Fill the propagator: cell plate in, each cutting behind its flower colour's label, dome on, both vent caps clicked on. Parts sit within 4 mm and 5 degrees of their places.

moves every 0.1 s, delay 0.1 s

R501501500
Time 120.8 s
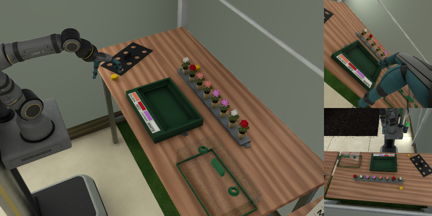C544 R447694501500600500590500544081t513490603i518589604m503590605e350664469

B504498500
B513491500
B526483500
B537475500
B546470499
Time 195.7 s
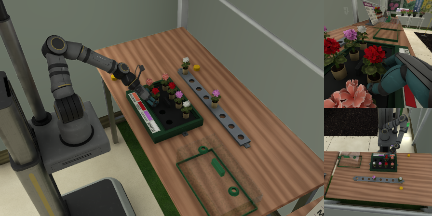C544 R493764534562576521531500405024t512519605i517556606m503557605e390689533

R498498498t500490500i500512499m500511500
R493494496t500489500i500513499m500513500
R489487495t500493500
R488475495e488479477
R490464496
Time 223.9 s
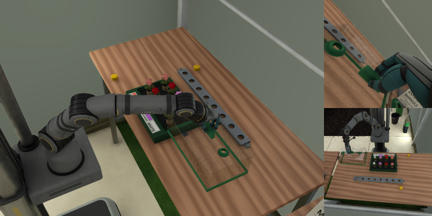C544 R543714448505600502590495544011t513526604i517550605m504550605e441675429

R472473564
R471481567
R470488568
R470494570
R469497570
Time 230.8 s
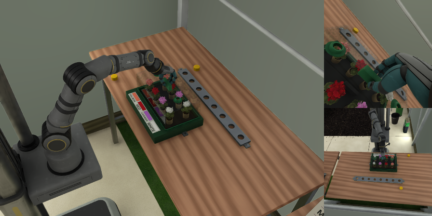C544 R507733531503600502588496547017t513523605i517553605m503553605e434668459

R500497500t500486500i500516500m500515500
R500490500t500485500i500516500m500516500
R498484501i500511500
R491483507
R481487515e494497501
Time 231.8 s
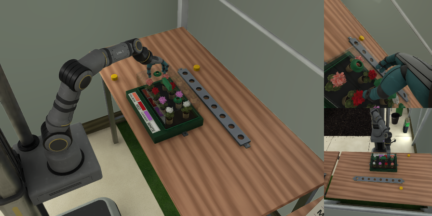C544 R493728543503600502588496547057t513504605i517574605m503574605e430667462

R442514548
R442518548500501500500
R443523547
R445528546
R446533545
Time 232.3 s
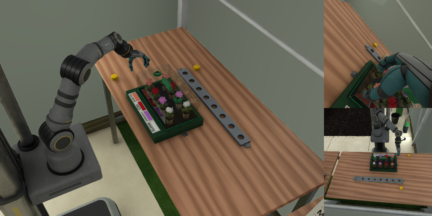C544 R471734562503600501589497546057t513504605i517574605m503574605e427670472

R448537543501501500500
R449540542e494527540
R449542541e491531541
R450542541e488535541
R452541539e484537540
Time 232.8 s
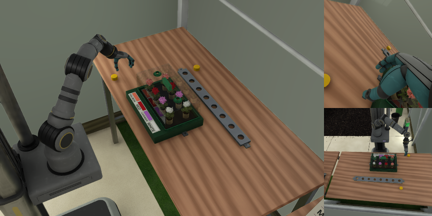C544 R449749581503600502589496545057t513504605i517574605m503574605e424682491

R457540535e482537537
R468536526e485532528
R480532516e490524519
R490522508
hold
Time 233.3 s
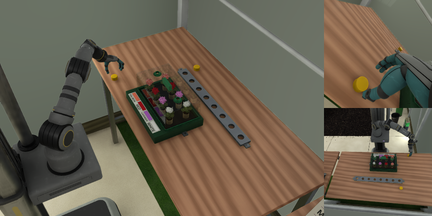C544 R437763591503600502589496545057t513504605i517574605m503574605e419693501

hold
R500502499500501500500
hold
hold
R501501499500500500500
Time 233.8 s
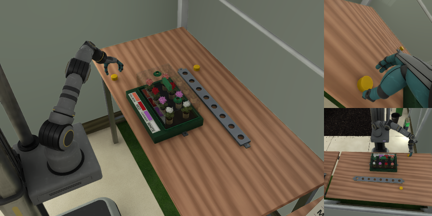C544 R436764592504600502590496544057t513504605i517574605m503574605e419694502

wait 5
R502508499t500505500i500494500m500495500
R502515499
R502521498i500494500m500495500
R502521499t500504500i500495500m500495500
R502518499t500504500i500495500m500495500
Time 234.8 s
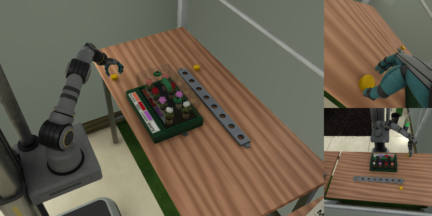C544 R437767591504600502590496544048t513508605i517568605m503569605e419695503

R501515499t500504500i500495500m500495500
Rt500504500i500495500m500495500
Rt500504500i500495500m500495500
Rt500504500i500496500m500495500
Rt500505500i500496500m500495500
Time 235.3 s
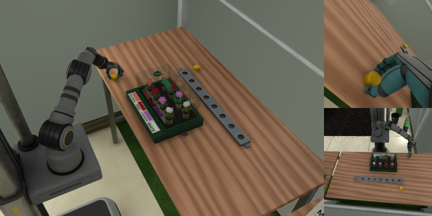C544 R437772591504600502590496544033t513514605i517560605m503561605e419697504

Rt499500500i501500500m500495500
Rt500499500i500501500m500495500
Rt500504499i500498499m500500499
Rt501510498i500495499m500500499
Rt501511498i500494499
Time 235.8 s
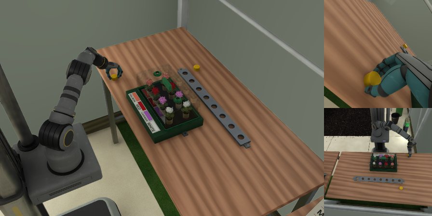C544 R437772591504600502590496544031t513515605i518559605m503557605e419697504

Rm500498500
R501499499t500508499m500497499
R503490499
R506480497
R517469490
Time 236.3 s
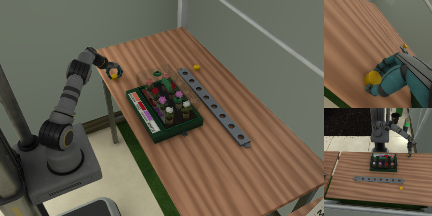C544 R437771591504600502590496544029t513516604i518558605m503558605e419696503

R529463482t501509499
R541458474
R548455470i499494499
R551453468t501510498m501497499
R552452467t501511498i500493498
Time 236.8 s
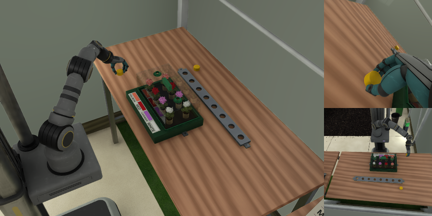C544 R450756584504600502590496544029t513517605i518558605m503558605e425684493

R553452466i500492498e516474464
R554453466
R556456465
R558460464
R560467462
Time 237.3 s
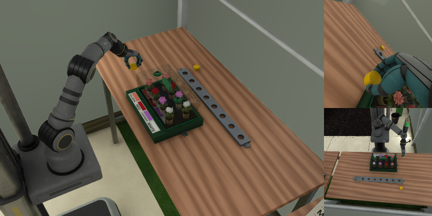C544 R470737571503600502590496544029t513517604i518558605m504558605e430675479

R561473461
R558482463
R552489467
R538501476
R525509484
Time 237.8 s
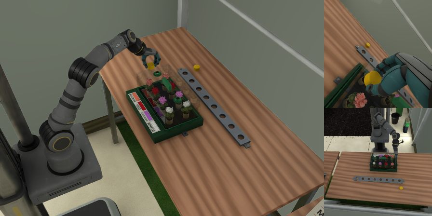C544 R490729558503600502590496544029t513517604i518558605m504558605e434673472

R513510491
hold
R502504498
hold
hold
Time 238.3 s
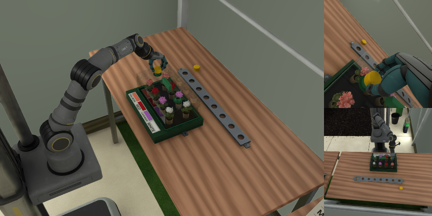C544 R496731554504600502590496544029t513517604i518558605m504558605e436674471

hold
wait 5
R499504499
R498507499501500500500
R498509499
R499509500
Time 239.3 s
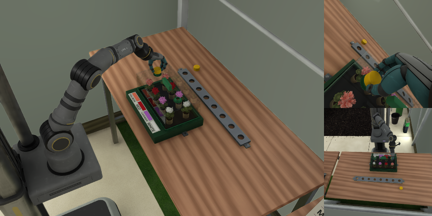C544 R496732554504600502590496544029t513517604i518558605m504558605e436673471

R500508500
R501506499
R501505499
Rt502511498
hold
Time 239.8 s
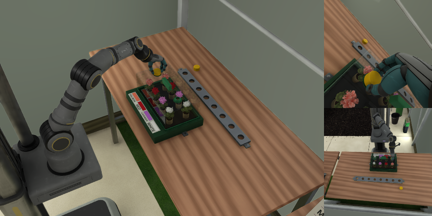C544 R496734554504600503590496544029t513517604i518558605m504558605e436674471

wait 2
R500501499t501508499i500494499
R500500499t500503500i500498500m500499500
R500499499t500499500i500501500m500501500
R500498500t500499500i500501500m500502500
R501494500t500498500i500502500m500502500
R501490500t500498500i500502500m500503500
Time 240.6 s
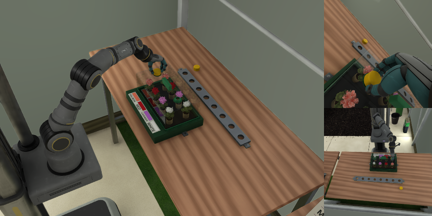C544 R496734554504600503590496544032t513515605i518560605m504559605e436674471

R500488499t500496500i500504500m500504500
R499488499t500498500i500504500m500504500
R499492499t500500499m500503500
Rt500501500m500502500
hold
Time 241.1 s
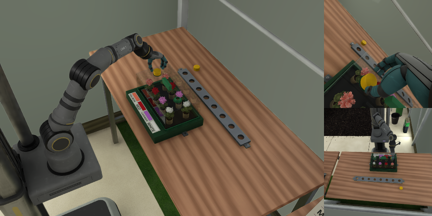C544 R496730554504600503590496544039t513512605i518564605m504564605e435673470

hold
hold
R501500500t500506500i500495500m500495500
R502499500
Ri500494500m500495500
Rt500505500i500494500m500495500
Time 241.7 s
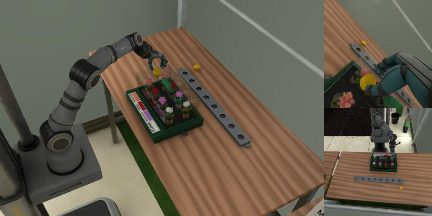C544 R496729554504600503590496544032t513517605i518561606m504562605e435673470

R500501499t500505500i500494500m500495500
R500502499i500494500m500495500
Rt499505500i500494500m500495500
Rt499505500i500494500m500495500
Rt500505500i500494500m500495500
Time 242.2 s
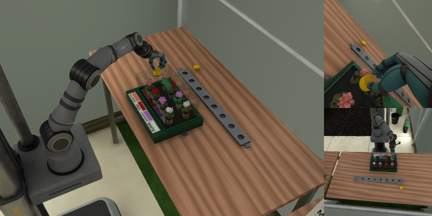C544 R496729554504600503590496544016t513524605i518551606m504553605e435673470

R500502499t500506500i500494500m500495500
Rt500506500i499493500m500495500
Rt500506500m500495500
R501502499t500506500m500495500
Rm500499500
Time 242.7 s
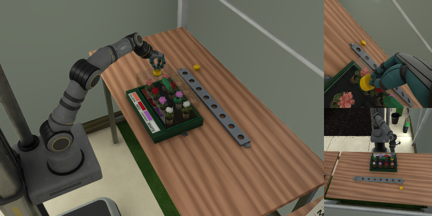C544 R496729554504600503590496544000t513532605i517543606m504546606e435673470

R500504499t500506498i500495499m500498499
R500506499t501510496i500493497m500496498
R500508499t501508497m500497499
R500510499t501504499i500498499m500499500
R500510499
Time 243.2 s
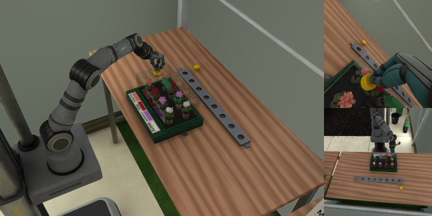C544 R496730554504600503590496544000t512535604i518540605m504542604e435673470

R500512499t501505499m500499500
R500513499t502508497i499497498m500498499
hold
R501513499t502508497i500496498
Rt502510496i500494498m500497499
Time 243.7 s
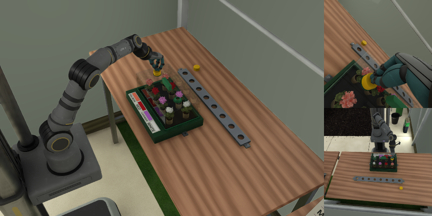C544 R495731554504600503589495544000t511536604i518541605m503542604e435673470

hold
Rt503509497i498495498
Rt503509497
hold
Rt503510497i499493497
R502514499
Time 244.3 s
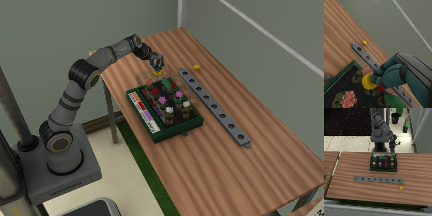C544 R495731554504600503589495544000t511537604i517541605m503542605e435673470

R502516499
Re504502499
Rt503508497i500495498
hold
hold
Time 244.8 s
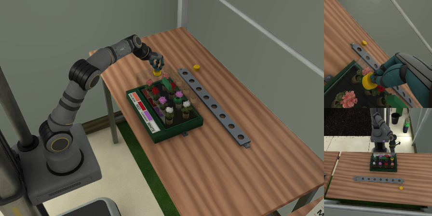C544 R495731554504600504589494544000t510538604i518540605m503542605e435673470

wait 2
R502506499t503504499i499499500m500501500
R502497499t502489502i501514503m500513502
R502488499t502472502i502529502m499527502
R501482499t502468501i501532500m499529501
R500483499t501474499i499520498m501519499
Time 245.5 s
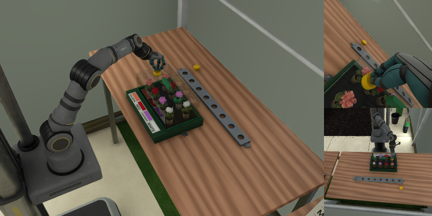C544 R495730554503600503590496544013t512528605i519553608m503555606e435673470

Rt500488499i499510498
R501497499i499503499
hold
hold
hold
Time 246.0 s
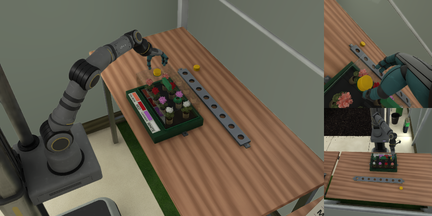C544 R495726554504600503590496544057t512504605i518574606m504574606e435673470

B502502500
B506509500
B512518500
B518528500
B524536500
B529544499
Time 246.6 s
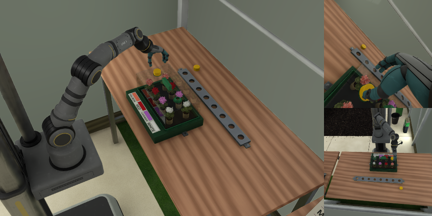C544 R496725564504600503590495544057t512504605i518574606m504574606e437673482

B533550499
B536554499
B537556500
B538557500
B538557499
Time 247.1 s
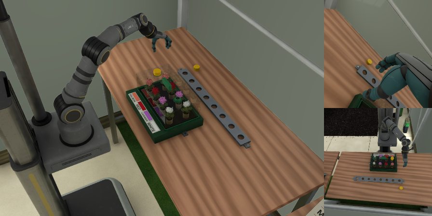C544 R501726596504600503590496544057t512504605i518574606m504574606e441673516

B536554499
B533549500
B529543500
B524536499
B518528499
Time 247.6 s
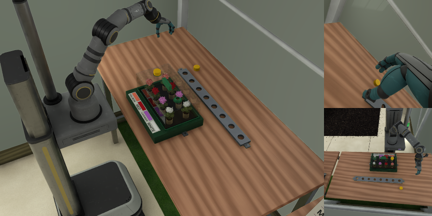C544 R505726628504600502590496544057t512504605i518574606m504574606e445673545

B512519500
hold
hold
hold
hold
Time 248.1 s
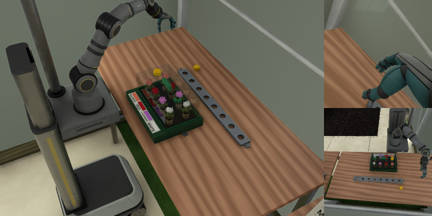C544 R506726634504600503590496544057t512504605i518574606m504574606e446672550

hold
hold
hold
R508507495
R517514491
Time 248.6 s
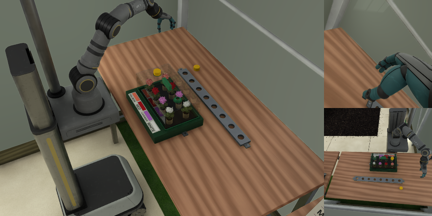C544 R506726635504600503590496544057t512504605i518574606m504574606e446673550

R530524484
R539531479
R546537475
R550540473
R552542472
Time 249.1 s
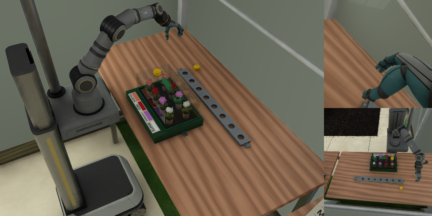C544 R521737627503600502590496544057t512504605i518574606m504574606e452677549

R553543471
R554543471
R553543471500500499500
R550541473
R545539475
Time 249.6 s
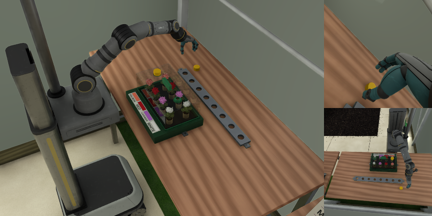C544 R541753617504600502590496544057t512504605i518574606m504574606e464687548

R533535481
R521530488
R510521494
hold
R501505500500499500500
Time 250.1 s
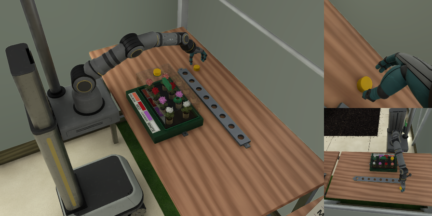C544 R550763612504600502590495544057t512504605i518574606m504574606e469695547

R500502500
hold
hold
R501508499t500502500i500499500m500497500
R502515498t500504500i500497500m500495500
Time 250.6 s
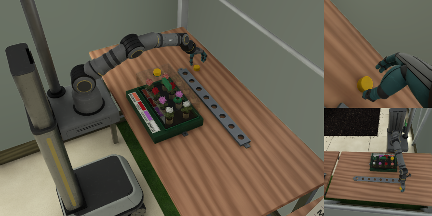C544 R550764612504600502589496545057t512504605i518574606m504574606e469696547

R502521498t500504500i500496500m500495500
R501522498t500504500m500495500
R501520499t500504500i500496500m500495500
R500516499t500504500i500496500m500495500
Rt500504500i500496500m500494500
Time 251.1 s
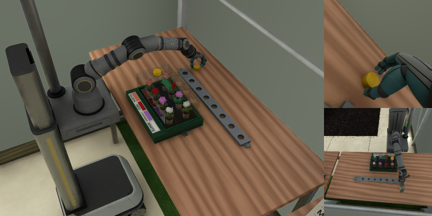C544 R550771611504600502589496545044t513510605i518568606m504565606e470699548

R500505500t500504500i500495500m500494500
Rt500504500i500495500m500494500
Rt500504500i500494500m500494500
Rt500505500i500494500m500494500
Rt500500499i500494500m500499500
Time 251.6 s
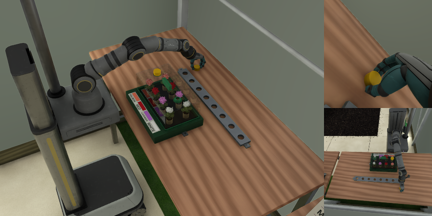C544 R550772611504600502589496545032t513515605i518561606m504558606e470700548

Ri500493500m500500499
Rt500503500i500498500m500497499
Rt500509499i500497499m500496499
Rt501511499m500496499
R500499499t501511499i500495499
R500491498m500496499
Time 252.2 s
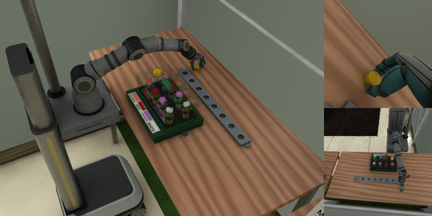C544 R550772611504600502589496545029t513515604i518557606m504556606e470700548

R499481494t500509499e498488490
R495474482i499495498e494476481
R491470468e489465471
R486468453e483457462
R483465443
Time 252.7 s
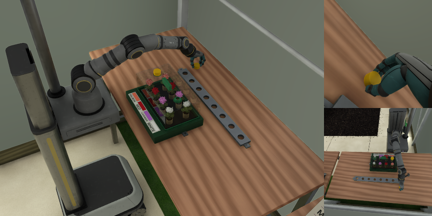C544 R549764606504600502589495545029t513515605i517557605m504556606e468690541

R481464437t501510498i500494499
R480464435t501512498m500495498
R479464435t501513498i500493499
R480464435
R480463435i500493498
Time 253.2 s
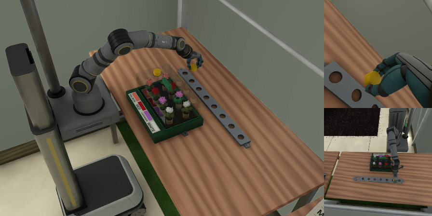C544 R541750582504600503589495545029t513516605i518557606m503556606e456675524

R480463434t500512498
R480464434
R480465434e457485466
R480468433e457489468
R480471431e458493469
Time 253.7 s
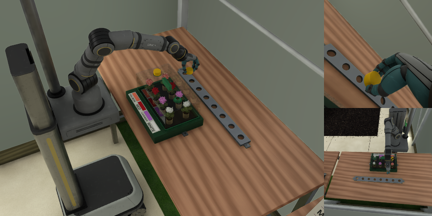C544 R534737559504600502589495544029t513516605i518557605m503556605e443668512

R479477429e460497469
R479482428e462501468
R478488427e464506467
R479493427e466509467
R480499431e470512469
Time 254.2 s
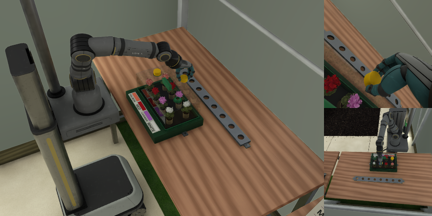C544 R525728529504600502589495545029t513516605i518557605m503556605e425668497

R482503439e475512473
R487509455e483511480
R492513471t500509499i499495499e490508486
R496513485
hold
